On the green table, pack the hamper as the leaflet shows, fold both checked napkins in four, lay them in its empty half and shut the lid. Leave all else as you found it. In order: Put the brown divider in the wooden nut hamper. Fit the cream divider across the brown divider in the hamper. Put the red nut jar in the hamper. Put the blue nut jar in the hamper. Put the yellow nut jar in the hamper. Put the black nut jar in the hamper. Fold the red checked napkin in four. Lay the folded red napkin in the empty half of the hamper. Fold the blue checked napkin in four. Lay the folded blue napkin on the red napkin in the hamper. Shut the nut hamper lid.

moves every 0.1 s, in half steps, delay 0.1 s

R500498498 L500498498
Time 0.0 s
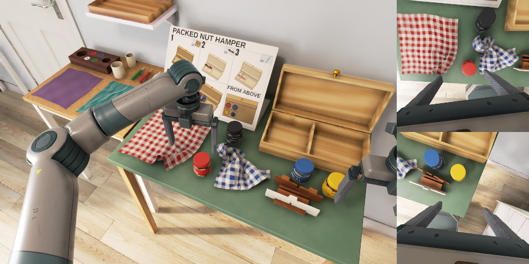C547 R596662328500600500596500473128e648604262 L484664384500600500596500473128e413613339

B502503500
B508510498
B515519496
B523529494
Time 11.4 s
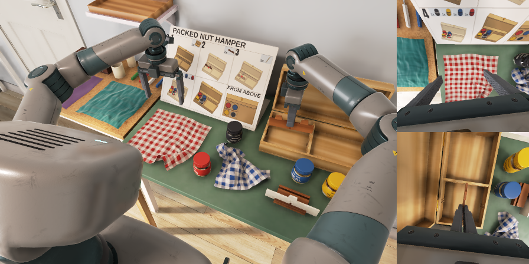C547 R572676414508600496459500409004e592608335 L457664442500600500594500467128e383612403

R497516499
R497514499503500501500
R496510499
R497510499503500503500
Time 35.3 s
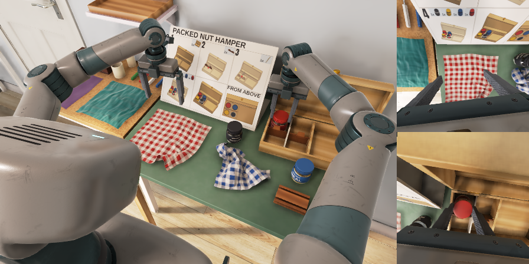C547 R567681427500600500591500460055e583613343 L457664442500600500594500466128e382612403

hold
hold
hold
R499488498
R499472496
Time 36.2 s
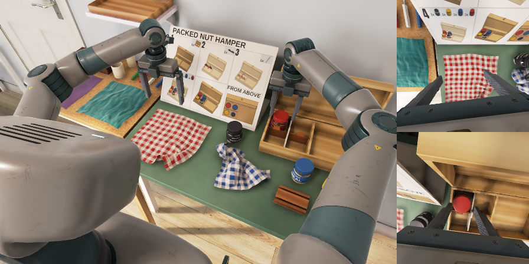C547 R567675424501600500591500459068e585610341 L457664442500600500594500466128e383612403

R518484368
R520494355
R519500351
R519500351
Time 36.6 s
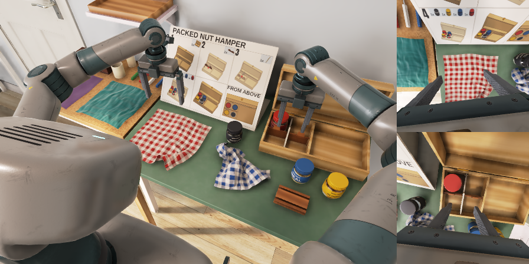C547 R570672404501600501591500460068e600610327 L457664442500600500594500466128e383612403

R518500353
R516500360
R513500378
R511500404
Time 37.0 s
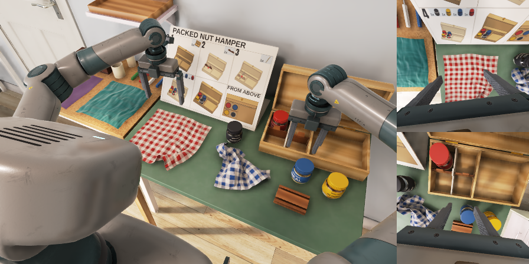C547 R573672382501600501591500460068e612611309 L457664442500600500594500466128e383612403

R507500437
R503500465
hold
hold
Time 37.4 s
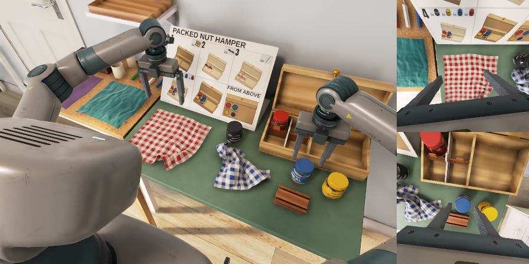C547 R574672372500600501591500460068e617611299 L457664442500600500594500466128e383612403

hold
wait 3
R497510499
R497522499
R497538499
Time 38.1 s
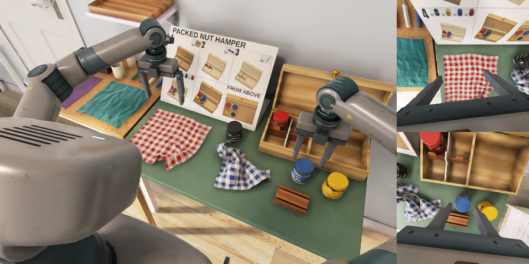C547 R574673372500600500591500460068e617611298 L457664442500600500594500466128e383612403

R497548499
R499546498
R499538498
R497524499
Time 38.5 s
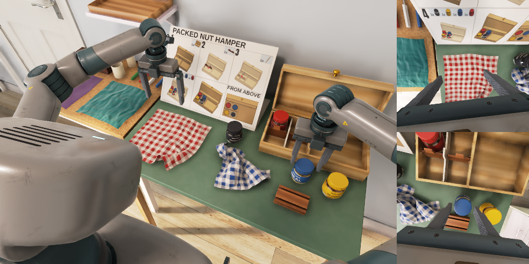C547 R574679372500600500591500460068e617614298 L457664442500600500594500466128e383612403

hold
hold
hold
hold
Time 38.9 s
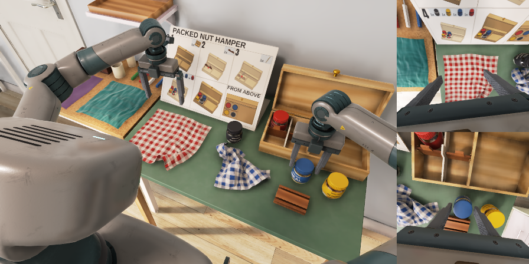C547 R574683372500600500591500460068e617616298 L457664442500600500594500466128e383612403

R499498498
hold
hold
R500498500
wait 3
R499498498500500500460
R499498498500502500460
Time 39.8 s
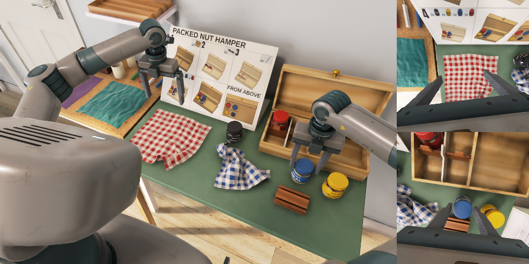C547 R574683372500600500591500460068e617616298 L457664442500600500594500466128e383612403

R499498498500502500460
R499498498500500500490
R499496498500500500490
R499482498500500500490
R497460499
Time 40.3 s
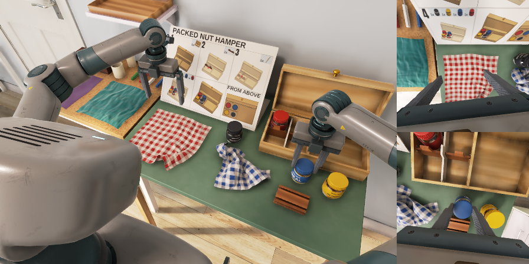C547 R574683372500600500591500459055e617616298 L457664442500600500594500466128e383612403

R497424499
R498396501
R502376512
R506376532
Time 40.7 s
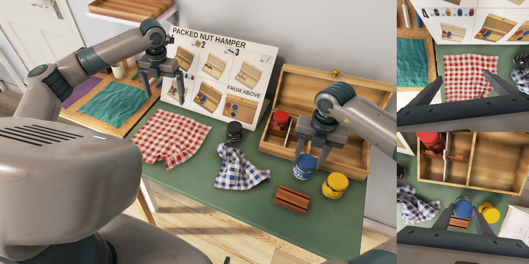C547 R574674372500600500591500459055e617612298 L457664442500600500594500466128e383612403

R513406567
R521442603
R526474626
R530488637e438484606
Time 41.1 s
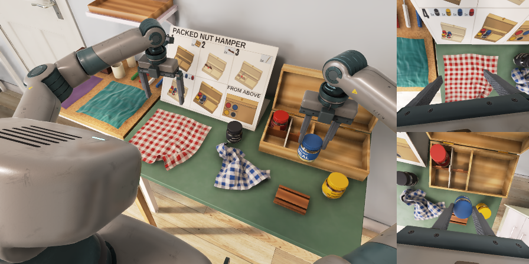C547 R576658381500600500591500459055e614605306 L457664442500600500594500467128e383612403

R531494641
R531498639
R531502633
R526510620
